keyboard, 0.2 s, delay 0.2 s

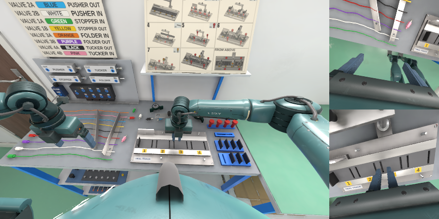R 58 492 305, 0 100 0, 100 0 -3, 17. L -317 377 213, 0 100 0, 100 0 -3, 110. Base. Head 2 44. Camera 564, 0 70 72, 100 0 0

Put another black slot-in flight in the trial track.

R> d45
